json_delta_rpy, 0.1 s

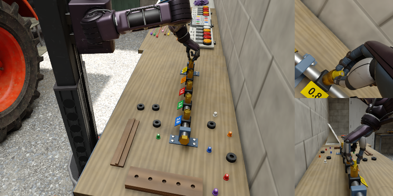R 518 39 965, 0 0 -100, 98 -21 0, 7, tips 12 29 105, 20 50 106, 6 48 106, -8 34 55, -18 33 50. Base. Camera 189 -998 1495, 7 80 -60, 100 -9 0

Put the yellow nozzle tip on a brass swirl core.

{"arm": {"grip": 0.00, "thumb": {"thumb_x": 0.0, "thumb_y": 2.8, "thumb_z": -0.8}, "index": {"index_x": 0.1, "index_y": -1.4, "index_z": 0.2}, "ring": {"ring_x": 0.0, "ring_y": -0.1, "ring_z": -1.9}, "little": {"little_x": -0.5, "little_y": 0.1, "little_z": -1.8}}}
